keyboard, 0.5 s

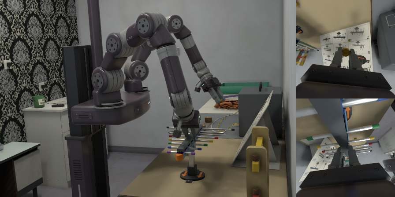R 143 352 1313, 20 73 65, -95 -1 31, 21. L 352 309 1764, 37 76 -53, 82 0 57, 24. Base. Camera 535, -1 16 99, 100 6 0

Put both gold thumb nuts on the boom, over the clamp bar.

R> a3 f2 w1 x21 L> x24
